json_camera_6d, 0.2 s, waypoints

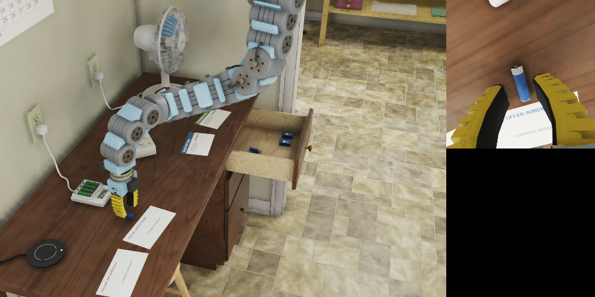R -297 188 1574, 0 81 58, 45 -52 73, 33. Base. Camera 1262, 0 -81 -58
{"arm": {"position": [-0.297, 0.188, 1.574], "rotation": [-0.891, -0.266, 0.367, 0.453, -0.517, 0.726], "gripper": 0.033}, "base": [0.000, 0.000, 0.000]}

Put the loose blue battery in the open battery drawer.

{"arm": {"position": [-0.297, 0.198, 1.581], "rotation": [-0.891, -0.268, 0.366, 0.454, -0.515, 0.727], "gripper": 0.032}, "base": [0.000, 0.000, 0.000]}
